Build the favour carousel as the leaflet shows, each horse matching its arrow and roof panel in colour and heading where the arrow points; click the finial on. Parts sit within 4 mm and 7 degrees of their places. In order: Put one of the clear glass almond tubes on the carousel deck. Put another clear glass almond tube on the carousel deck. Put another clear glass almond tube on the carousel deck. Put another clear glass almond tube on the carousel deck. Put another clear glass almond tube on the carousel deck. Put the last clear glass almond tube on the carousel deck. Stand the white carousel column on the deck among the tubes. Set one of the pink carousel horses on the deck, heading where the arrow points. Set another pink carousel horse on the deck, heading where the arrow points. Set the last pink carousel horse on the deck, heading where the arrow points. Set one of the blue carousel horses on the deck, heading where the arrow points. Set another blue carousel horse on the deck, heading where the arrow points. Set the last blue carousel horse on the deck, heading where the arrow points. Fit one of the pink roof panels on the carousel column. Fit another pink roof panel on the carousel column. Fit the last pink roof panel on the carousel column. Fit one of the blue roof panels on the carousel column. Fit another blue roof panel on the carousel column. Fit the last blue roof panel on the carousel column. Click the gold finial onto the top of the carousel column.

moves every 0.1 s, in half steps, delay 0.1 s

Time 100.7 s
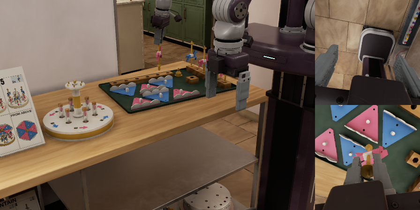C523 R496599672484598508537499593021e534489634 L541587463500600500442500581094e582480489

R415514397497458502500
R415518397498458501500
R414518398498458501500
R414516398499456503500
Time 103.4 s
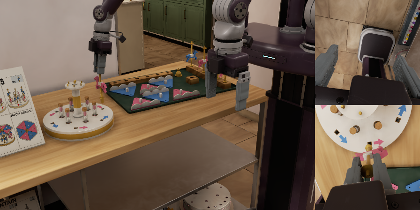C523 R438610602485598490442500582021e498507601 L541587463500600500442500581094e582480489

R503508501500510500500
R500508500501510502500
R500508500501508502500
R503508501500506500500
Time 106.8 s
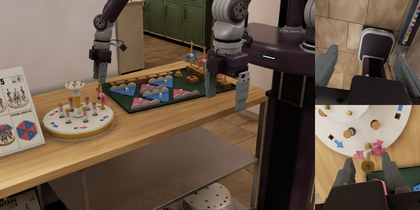C523 R437616603484598492451499587046e496511600 L541587463500600500442500581094e582480489

R528416523501528497500
R551446547501552495500
R572474567501574490500
R584490578501586490500
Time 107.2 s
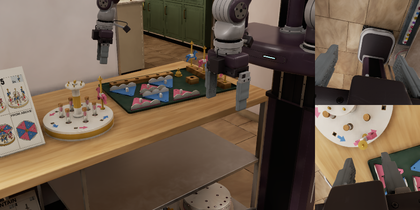C523 R443599608484599496472499596046e504497602 L541587463500600500442500581094e582480489

R588498582499592491500
R591498583499594491500
R593498582498596492500
R592498580498596492500
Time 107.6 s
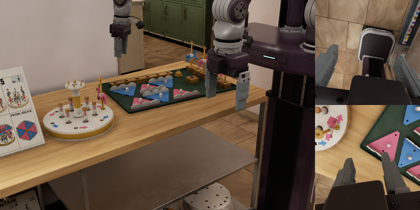C523 R461598626490599504539500592046e512490609 L541587463500600500442500581094e582480489

R591498579496594493500
R592498580497596495500
R590498581498596497500
R589498580498594497500
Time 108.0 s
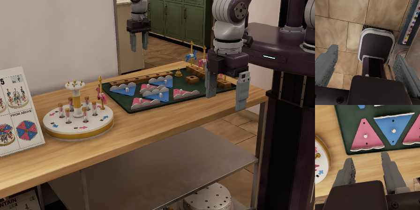C523 R480598644497600504590501544046e520487619 L541587463500600500442500581094e582480489

R591500579496594498500
R591500579497596499500
R589498580499596498500
R589498580499594498500
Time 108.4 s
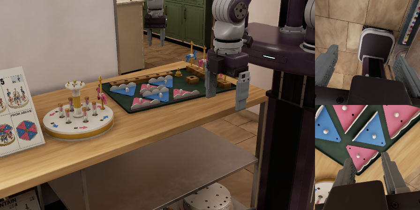C523 R499598662500600502596500473046e529487629 L541587463500600500442500581094e582480489

R588500578500594500500
R587500581502594499500
R587498581502596499500
R586498582502596499500
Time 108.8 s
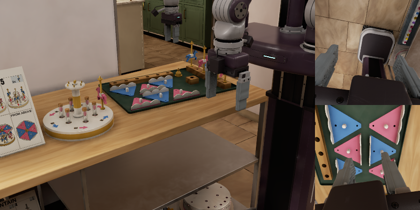C523 R518598680500600500555500417046e539489640 L541587463500600500442500581094e582480489

R587500581502594499500
R587502581502594499500
R586508579502594499500
R587522581502596499500
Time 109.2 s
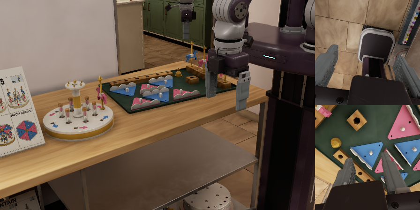C523 R536598698500600499487499401046e550494650 L541587463500600500442500581094e582480489

R587538581502594499500
R581550573502586499500
R571552565502578496500
R550538545502554496500
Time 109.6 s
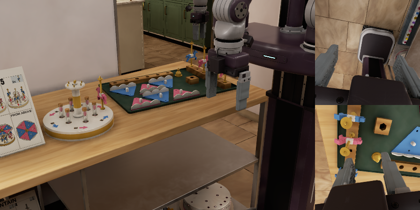C523 R554605715499600499427499432046e559507661 L541587463500600500442500581094e582480489

R528520523502528499500
R511506507503512501500
hold
R501498497502502499500
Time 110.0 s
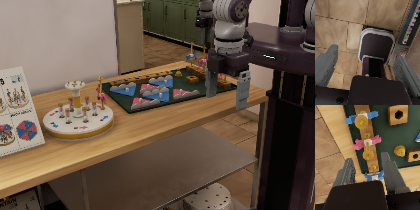C523 R561611722500600499411499454046e563515665 L541587463500600500442500581094e582480489

hold
hold
hold
hold
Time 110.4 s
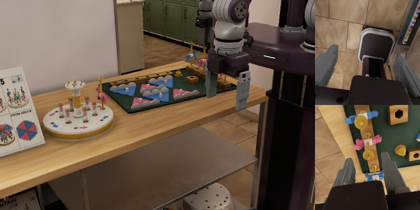C523 R561611722500600500411500455046e563515665 L541587463500600500442500581094e582480489

hold
hold
R499498498
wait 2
R501498497
R501502497
R499512498500498500500
R500526500
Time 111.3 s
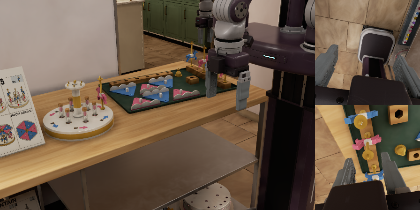C523 R561611722500600500411500455046e563515665 L541587463500600500442500581094e582480489

R498540501502498499500
R500544500502498499497
R499536498
R502524499501500502492
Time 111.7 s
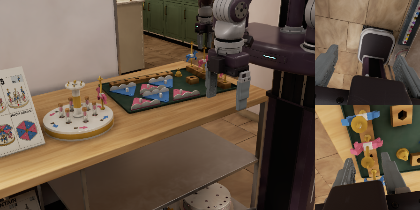C523 R561620723501600500411501454045e562522667 L541587463500600500442500581094e582480489

R501516497
R501510497
hold
hold
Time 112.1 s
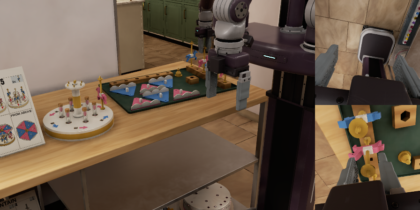C523 R561624723500600500411500454037e563525668 L541587463500600500442500581094e582480489

R502496499502500499475
hold
R499498498
hold
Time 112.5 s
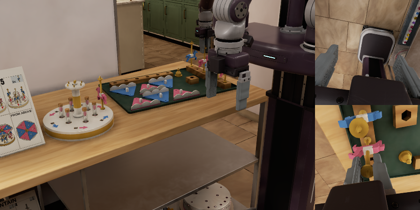C523 R561624723500600501411501454021e563525667 L541587463500600500442500581094e582480489

R501498497
hold
hold
R501488497
R501474497
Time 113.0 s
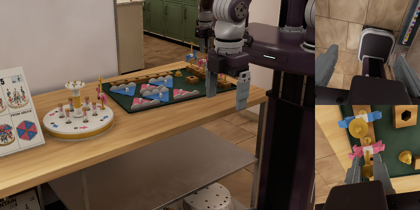C523 R561624723500600501411501454021e562525667 L541587463500600500442500581094e582480489

R501458497
R500448500
R499456498
R501470497
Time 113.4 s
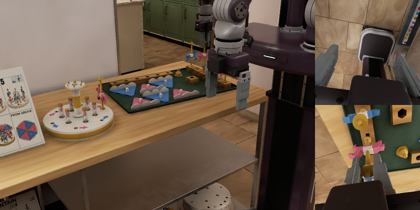C523 R561615723500600501411501454021e563519666 L541587463500600500442500581094e582480489

R502484499
hold
hold
hold
R501496497 B506500500
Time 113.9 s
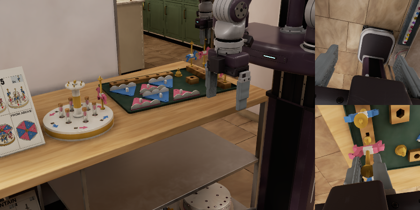C523 R561613723500600501411501454021e563516665 L541587463500600500442500581094e582480489

B516500500
B527500500
B537500500
B546500500
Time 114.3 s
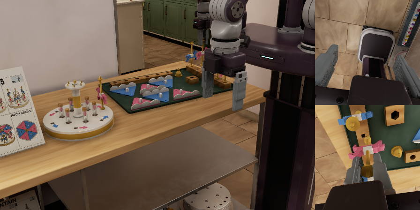C523 R556613720500600500411500454021e557516661 L537586460499600500442500581094e576480485

B554501499
B560501499
B563500500
B566500500
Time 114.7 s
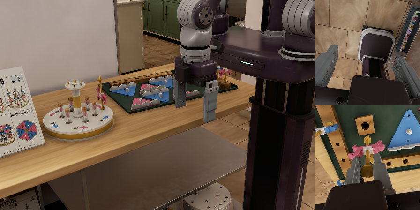C523 R537612706500600501411501454021e539516648 L517587446500600500442500581094e558480472

B566501500
B563501500
B558500500
B552500500
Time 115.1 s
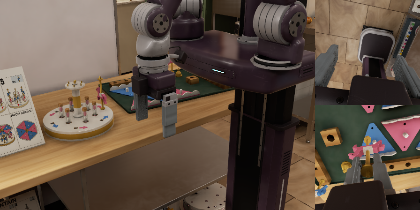C523 R513612689501600501411501454021e516516631 L493587429500600500442500581094e535480455

B545500500
B535500499
B525500499
B514500500
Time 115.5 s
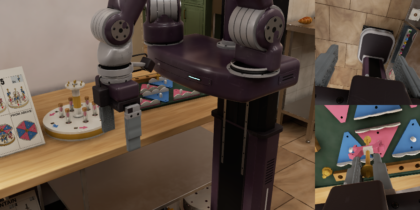C523 R497612677501600501411501454021e500516620 L477587417500600500442500581094e518480444

hold
hold
hold
R499498498
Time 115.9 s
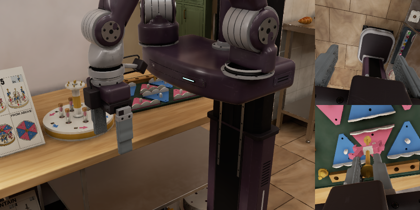C523 R495612675500600501411501454021e497516618 L474587416500600500442500581094e515480442

hold
hold
hold
hold
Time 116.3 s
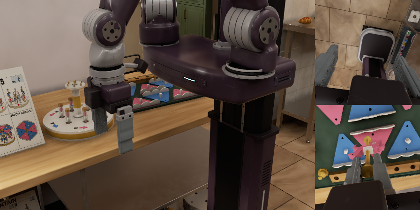C523 R495612675500600501411501454021e497516618 L474587415500600500442500581094e515480441

R494498494500492500500
R482496485500480500500
R459492466500456500500
R437488449500434500500
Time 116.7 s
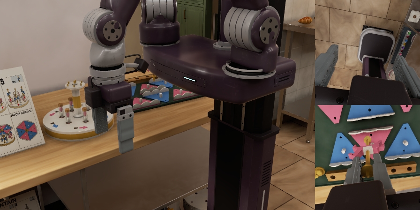C523 R494612675500600501414501450021e495515617 L475587416500600500442500581094e515480442

R422484440500418500500
R413480433498410501500
R411474432498406501500
R411468432498404501500
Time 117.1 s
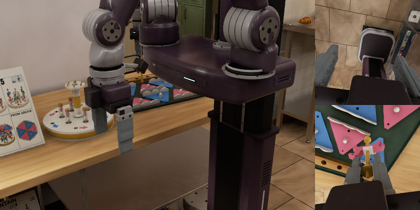C523 R477610662501600502459502409021e486506611 L474587416500600500442500581094e515480442

R413466433497406502500
R412464434497406502500
R412464434498406501500
R412466431498406501500
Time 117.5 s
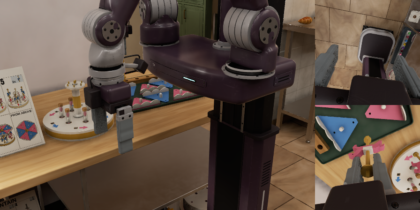C523 R457603647500600501530501405021e476497601 L474587416500600500442500581094e515480442

R412468431498406501500
R412472434498406501500
R412476434498406501500
R412482434498404501500
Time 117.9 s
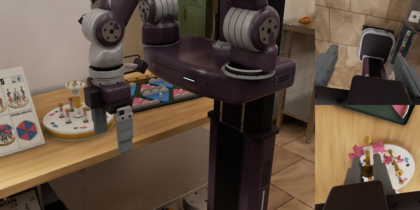C523 R437596633500600501585501448021e466491591 L474587415500600500442500581094e515480442

R412488434498404501500
R412492434498406501500
R412494434498406501500
R413498436499406503500
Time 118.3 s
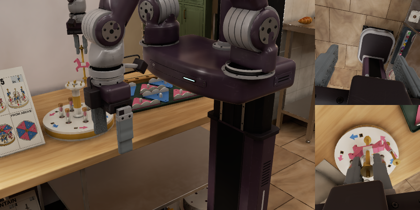C523 R418594618500600501598500518021e456491582 L474587415500600500442500581094e515480442

R413510436499406503500
R416526438499410503500
R431552448499426503500
R451572462499446503500
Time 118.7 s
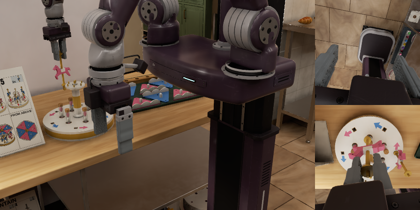C523 R398597604500600500563500578021e445497576 L474587415500600500442500581094e515480442

R473562479499470503500
R491538493
R502516499501498502500
hold
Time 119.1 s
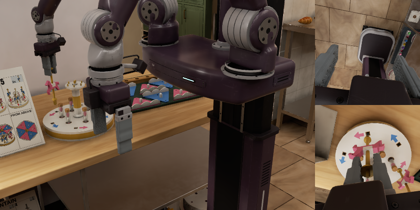C523 R391609598499600500541501591021e438507574 L474587415500600500442500581094e515480442

R503496498500500500500
hold
hold
R503504501
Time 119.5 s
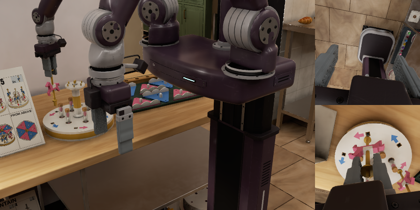C523 R391610598499600500541501591021e438507574 L474587415500600500442500581094e515480442

R503508501
R503508501
R503508501
R504508500
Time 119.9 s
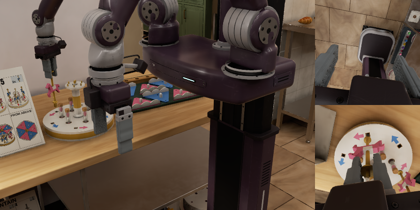C523 R391612598499600500541501591021e438508575 L474587415500600500442500581094e515480442

R503508501
R502508499
R502508499
R504510500
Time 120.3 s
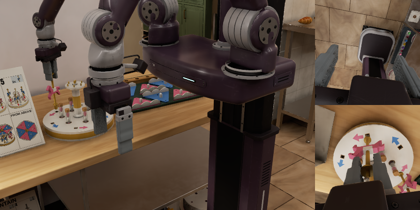C523 R391614598499600500541501591021e437510575 L474587415500600500442500581094e515480442

R504510500
R502508499
R502508499
R503508498
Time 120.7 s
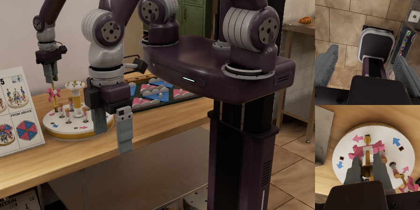C523 R391617598499600500541501591021e436512575 L474587415500600500442500581094e515480442

R503508498
R503508501
R503510501
R502510499
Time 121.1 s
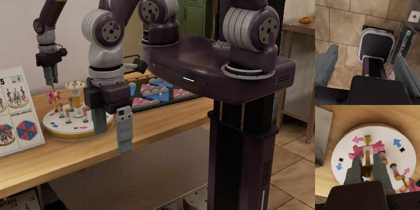C523 R391619598499600500541500591021e436514576 L474587415500600500442500581094e515480442

R502508499
R503508498
R503506498
hold
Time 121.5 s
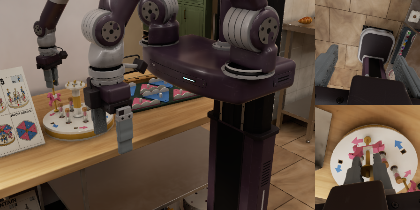C523 R391622598499600500541500591021e435516576 L474587415500600500442500581094e515480442

R503500501
hold
hold
R503500498500500500525
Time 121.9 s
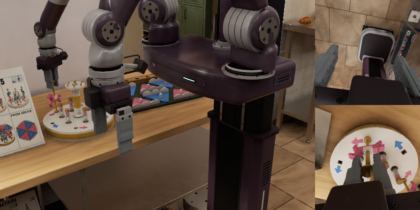C523 R391622598499600500541501591021e435516576 L474587415500600500442500581094e515480442

hold
hold
R503496501
hold
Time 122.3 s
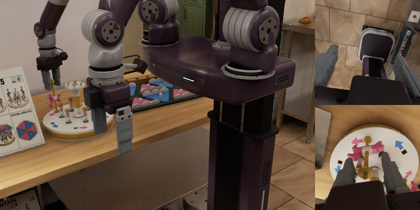C523 R391623598499600500541501591046e435516576 L474587415500600500442500581094e515480442

hold
hold
hold
hold
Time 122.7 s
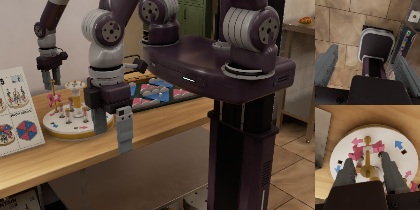C523 R391622598499600500541501591046e435516576 L474587415500600500442500581094e515480442

hold
hold
R504498500
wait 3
R503486501
R503468501
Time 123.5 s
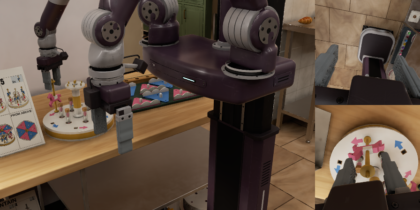C523 R391623598499600500541501591046e435516576 L474587415500600500442500581094e515480442

R503440501
R503414501
R516406507
R532414518501498502500
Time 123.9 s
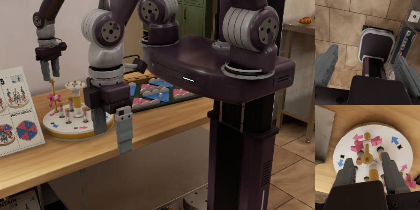C523 R391611599499600500541501591046e438507575 L474587415500600500442500581094e515480442

R561442536501498506500
R587472553503498510500
R604490561505496509500
R611494564505496509500
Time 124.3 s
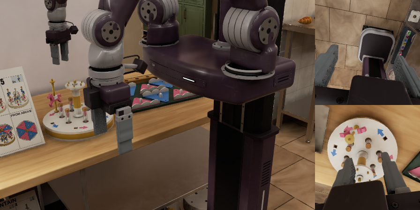C523 R401599604495600501540501592046e449494577 L474587415500600500442500581094e515480442

R611496564504496511500
R611500564504496511500
R611504564505498509500
R612510566505498509500
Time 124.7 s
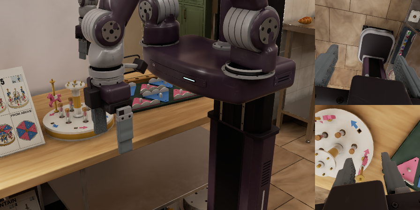C523 R427598621485599504536502593046e465489584 L474587415500600500442500581094e515480442

R612520566506496510500
R611530564506496510500
R612538563506498510500
R610540563506498510500
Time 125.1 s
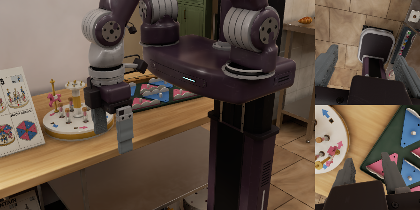C523 R450602636476597507533501594046e480492593 L474587415500600500442500581094e515480442

R603534559505498509500
R591524551505498509500
R563516535503498505500
R535508519504498502500
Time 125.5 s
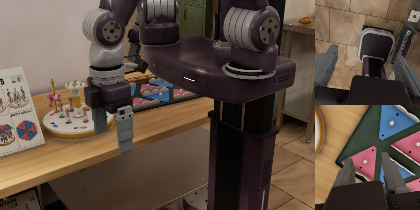C523 R470609647470595509531501595046e494501601 L474587416500600500442500581094e515480442

R514502508503500501500
hold
hold
hold
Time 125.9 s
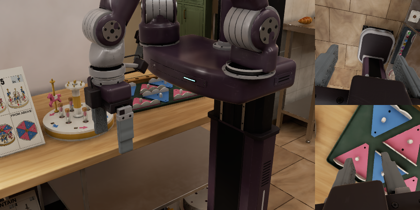C523 R477611652467594510531501595046e497503603 L474587416500600500442500581094e515480442

hold
hold
R501498497
R498498497
hold
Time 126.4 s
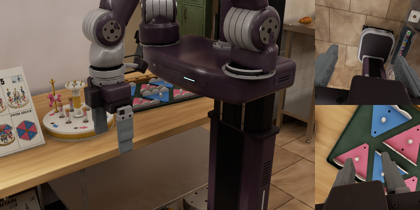C523 R477611652467594510531500595046e497503603 L474587416500600500442500581094e515480442

hold
hold
B498501500
B492503500
B484506500
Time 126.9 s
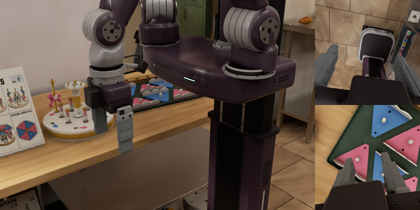C523 R476611651468594510531500595046e498503603 L475587416500600500442500581094e516480442

B476509500
B468511500
B460514500
R504498500 B453517500
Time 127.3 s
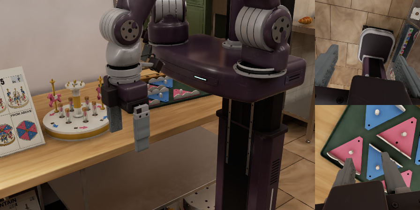C523 R487611654468594510531500595046e508503606 L485587418500600500442500581094e526480444

B448519500
B443520500
B440521500
B438522500
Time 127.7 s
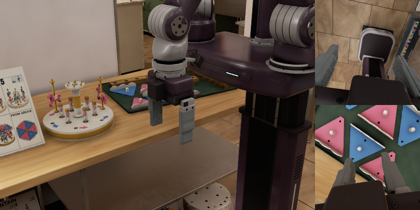C523 R510611661468594510531500595046e531503612 L508587425500600500442500581094e549480451

B436523500
B435524499
B436523499
B438522500
